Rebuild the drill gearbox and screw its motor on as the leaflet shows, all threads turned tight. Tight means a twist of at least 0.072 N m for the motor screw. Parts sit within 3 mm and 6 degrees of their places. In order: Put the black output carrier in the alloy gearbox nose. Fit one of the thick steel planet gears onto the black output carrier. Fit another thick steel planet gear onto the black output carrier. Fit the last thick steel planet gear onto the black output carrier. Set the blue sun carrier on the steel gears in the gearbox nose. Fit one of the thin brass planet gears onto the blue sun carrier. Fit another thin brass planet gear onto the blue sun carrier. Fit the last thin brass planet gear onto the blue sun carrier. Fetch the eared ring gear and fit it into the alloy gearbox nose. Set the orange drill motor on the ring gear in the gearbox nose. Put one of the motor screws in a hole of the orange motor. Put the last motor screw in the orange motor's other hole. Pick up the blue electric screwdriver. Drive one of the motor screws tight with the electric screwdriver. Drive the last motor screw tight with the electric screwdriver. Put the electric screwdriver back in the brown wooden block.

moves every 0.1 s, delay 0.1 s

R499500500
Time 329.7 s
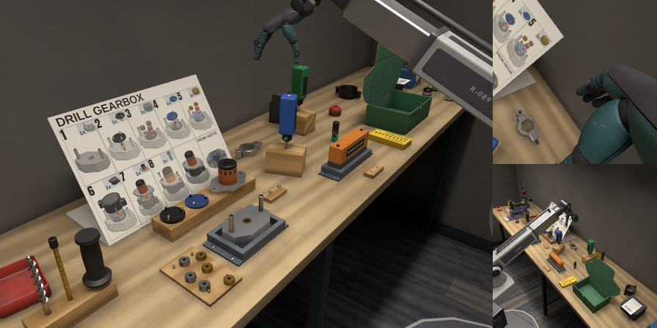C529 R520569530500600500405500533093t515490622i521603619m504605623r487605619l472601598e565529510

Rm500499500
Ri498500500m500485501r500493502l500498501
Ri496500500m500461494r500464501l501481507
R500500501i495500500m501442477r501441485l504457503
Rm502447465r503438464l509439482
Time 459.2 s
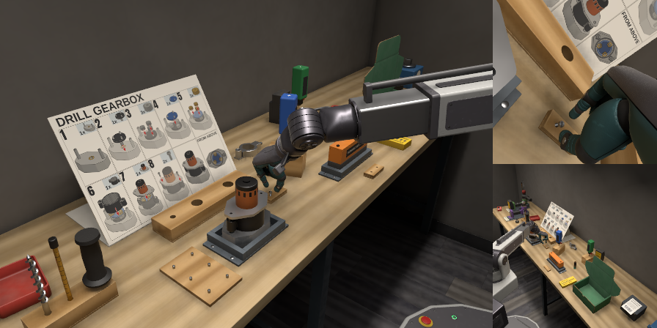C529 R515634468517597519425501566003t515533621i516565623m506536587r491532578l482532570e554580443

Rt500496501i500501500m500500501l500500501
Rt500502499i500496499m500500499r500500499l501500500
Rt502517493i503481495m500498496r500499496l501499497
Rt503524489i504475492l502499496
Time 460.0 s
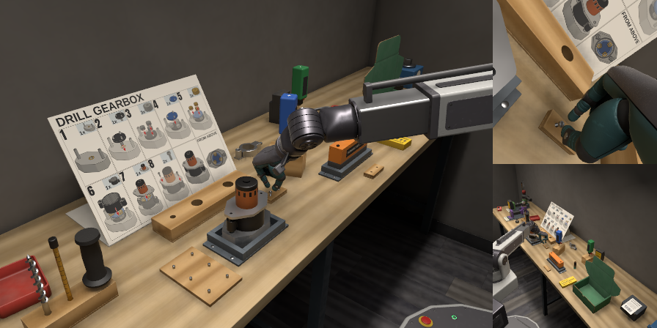C529 R515634468517597519425501566000t515535621i516563622m506536586r491531578l482532569e554580443

R500507501
R499510501
R499509501i500501500
R500506501
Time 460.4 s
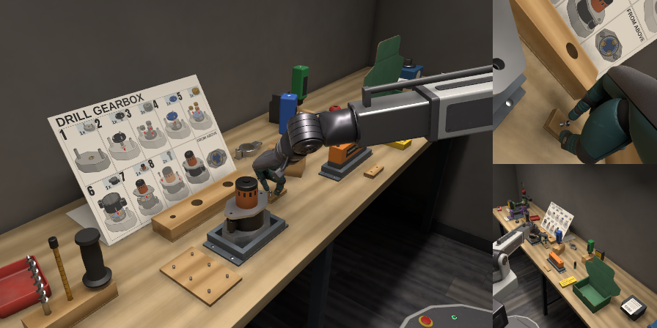C529 R515637468517597519425501566003t515532622i516563622m506537587r491531578l482532570e554583443

hold
hold
Rt500502500i500499500
Rt500505500i500496499
Rt500506500i500495499
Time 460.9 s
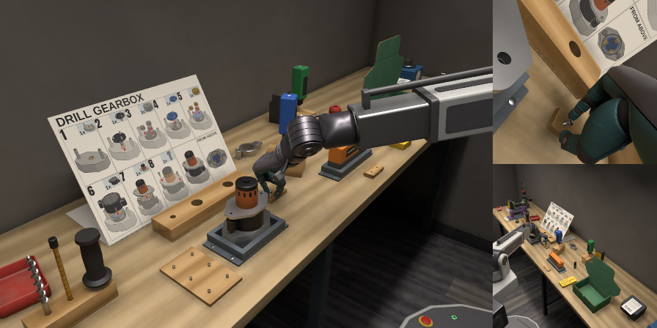C529 R515638468517597519425501566002t515533622i516563622m506537587r491531578l482533570e554584443

hold
Rt500504500i499503501
Rt500505500
Rt500503499i500498500m500499499r500500499l501500500
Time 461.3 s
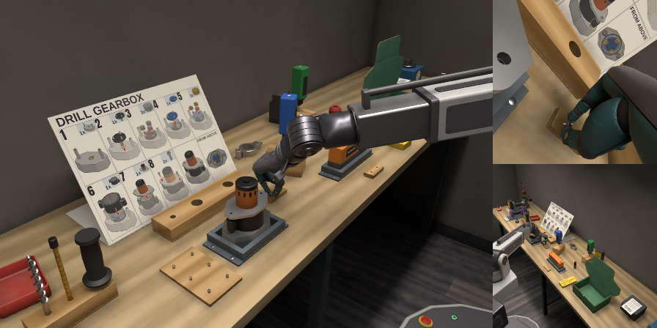C529 R515638468517597519425501566000t515538622i516561622m506537587r491531578l482533570e554584443

Rt501505498i501493499m500498496r500499496l501499497
Rt501505497
Rt501507498i501494499m500498496r500499496l501499496
Rm500498496r500499496l501499496
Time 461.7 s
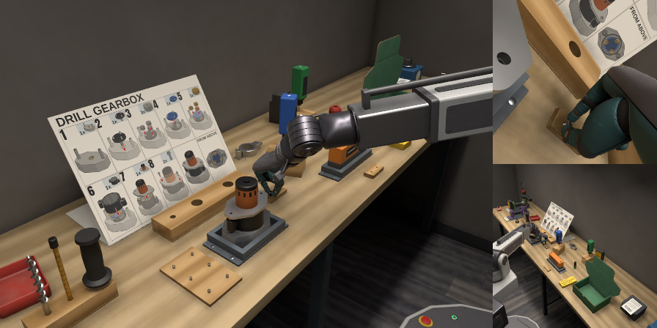C529 R515638468517597519425500566000t515539622i516559622m506535584r492530575l482532567e554584443

Rt500507498m501498496r500499496
Rm501498496r500499496l501500497
Rm501499496r500499496l501500497
R500496501
R500492501m500499496r500500497
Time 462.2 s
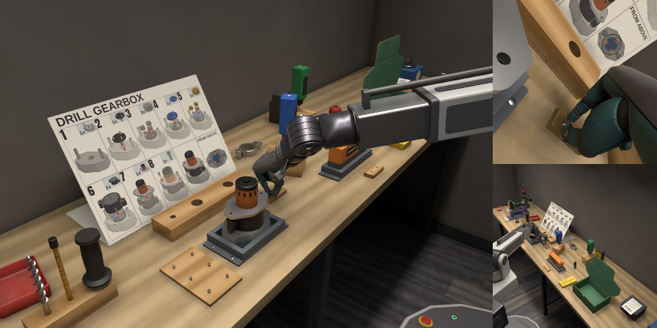C529 R515638468517597519425500566000t515539622i516559622m507534581r492529571l483531563e554584443

R499484499
R498477497m500499496r500501498
R496471489
R494468480499500499500
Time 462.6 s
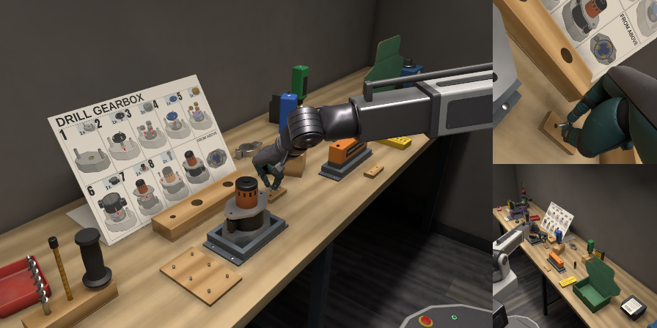C529 R514632467517597519425500566000t515539622i516559622m507534578r492529569l483531561e553578443

R492471472498500499500
R490475467498500499500
R490480466
R491484469498500499500
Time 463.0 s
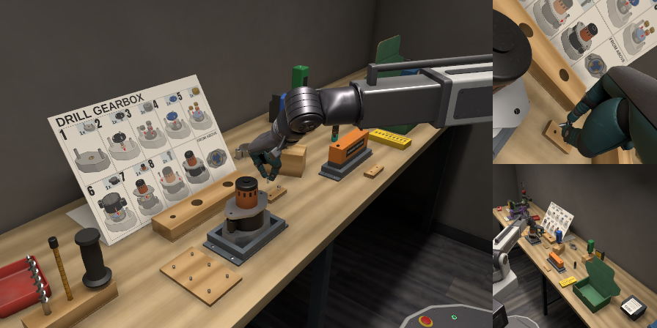C529 R511619455518597517425502566000t515539622i516559622m507533576r492530569l483531561e550567433

R492489474
R493493478
R495499485499500500500
R497505492
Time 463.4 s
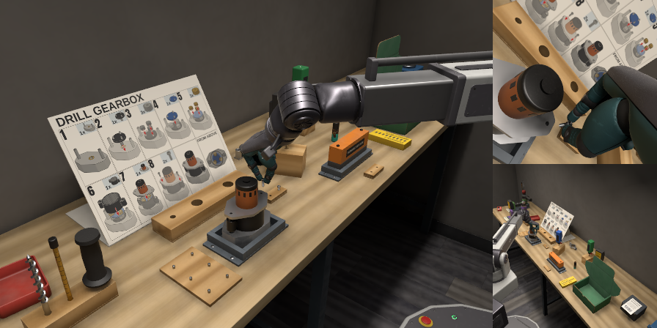C529 R508614443519597516425504566000t515539622i516559622m507533576r492530569l483531561e546563424

hold
R499502501
Rt502507497i500496499r500500498
hold
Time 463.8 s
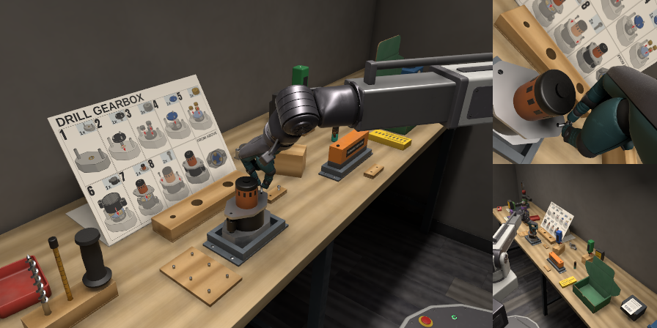C529 R507616440519597515425504566000t515539622i516559622m507533576r492530569l483531561e545564422

hold
R500501501501500502500
R500502501503500503500
R501502501503500503500
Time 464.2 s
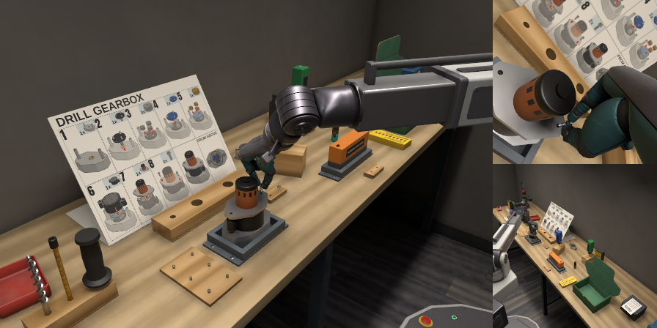C529 R507616440518597516425503566000t516540622i516559622m507533576r492530568l483531561e546564422

hold
R500502501
R499504501t500506498
R499505501
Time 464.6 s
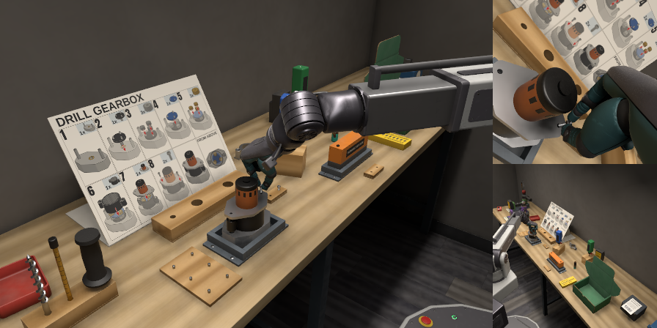C529 R507616441515597519425499566000t516540622i516559622m507533576r492530568l483531561e547566421

R500505501
R500505501
hold
hold
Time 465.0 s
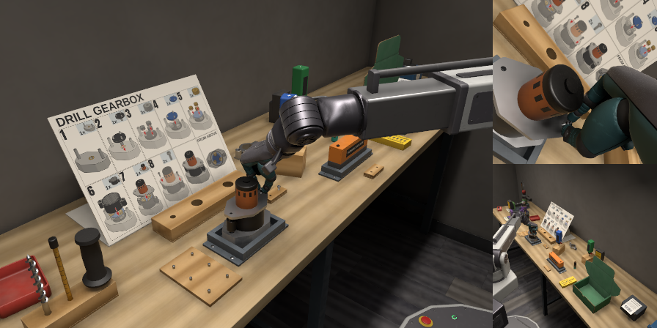C529 R507619440515597519425499566000t515540622i516559622m507533576r492530568l483531561e547568421

hold
Rt500503499i500498499r500500499
Rt500499500i500501500r500500501
Rr499500500
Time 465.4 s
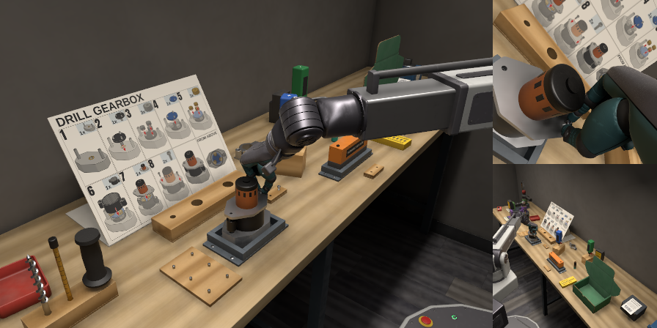C529 R507619440515597519425499566000t515540622i516560622m507533576r492530568l483531561e547568421

Rt500499500r500500499
Rt500499500i500501500r500500499
Rt500498500i499502501
Rt500493500i499505501m500500502r500500501l500500502
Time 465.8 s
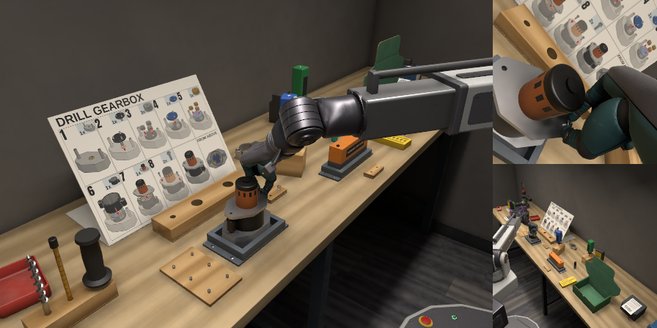C529 R507619440515597519425499566000t515538622i516561622m507533576r492530569l483531561e547568421

R500499501t500493500i499505501m500501503r499500503
R500496501t500494500i500503500m500503505r499502505l500500502
R500491501i500501500m500502505r499502505l500500505
R503492509501500499500m499502507r500501503l500500505
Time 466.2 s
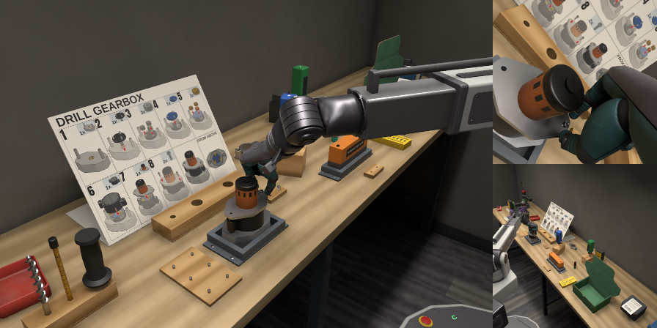C529 R507618440515597519425499566004t515531622i515566623m507534579r492530572l482531563e547567421

R507499521t500499500r500501503l500501504
R511508531501500498500m500501503r500500502l500501503
R514515538502500498500m500500502r500500502
R515519539503500497500l500501502
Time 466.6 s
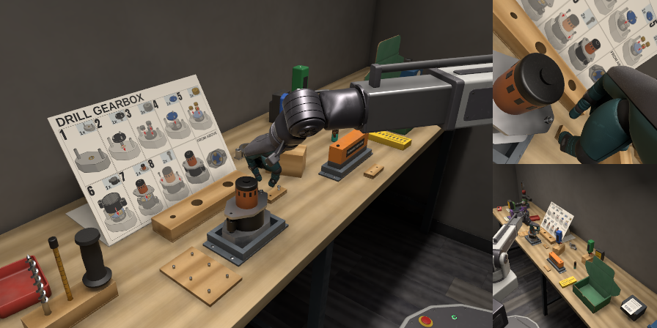C529 R511619450518596520425500566006t515530622i515566623m506536585r491532576l482531568e551568430

R514520539503500497500r500500501l500501502
R513520536503500498500m500500501l500501502
R512518532502500498500l500501502
R510517526502500498500
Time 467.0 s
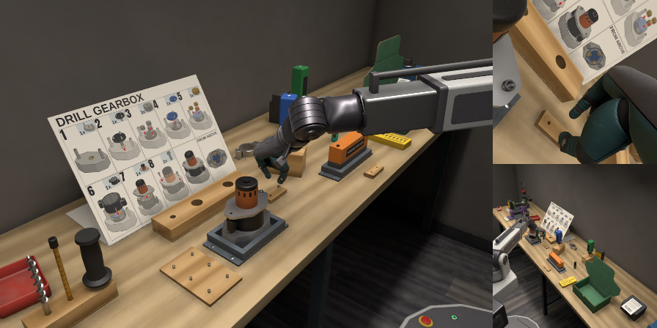C529 R516626464521595524425500566006t515530622i515566623m506536587r492531578l482532569e554574438

R507515521i500503500
R505513515501500499500t500502500i500499500
R503510510
R502506505i500498500
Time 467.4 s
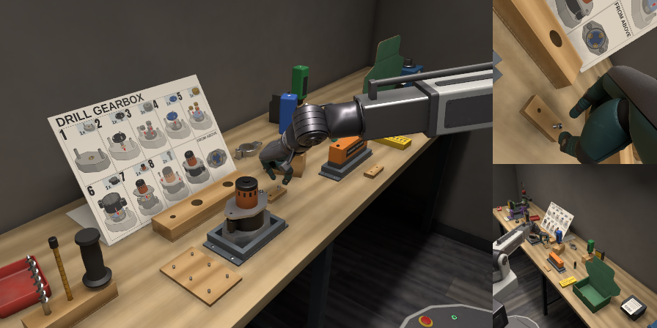C529 R520633473523594525425500566007t515530622i515567623m506536587r491532578l482532570e556580445

R501503503t500499500
Rt500505499i500497500m500500498r500499498l501500499
R499500501t500500501i500499500m500501500r500499500l500500501
Rt500503500i500497500m500500499r500500499l501500500
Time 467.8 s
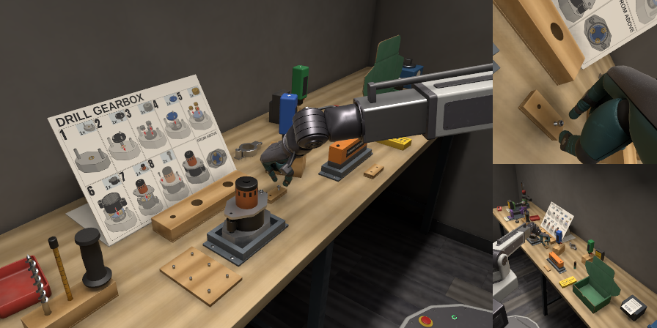C529 R521634475523594526425500566004t515532622i515565623m506536587r492532578l482532570e557581446

Rt500498500i500501500m500500501r499500500l500500501
R500501501i500501500
R500506501t500498500i500501500
R500509501
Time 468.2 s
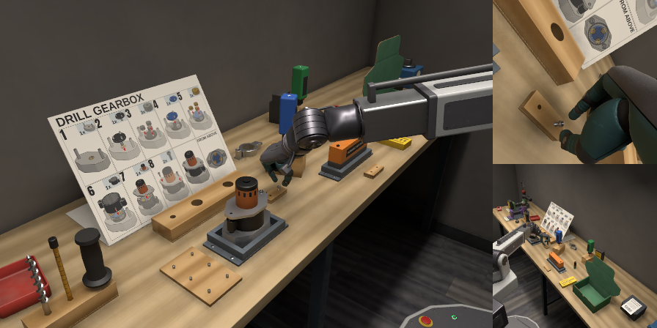C529 R520635474523594526425500566003t515532622i516564622m506536587r491531578l482532570e557581446

R499509501r501500500
R500506501
R500503501
hold
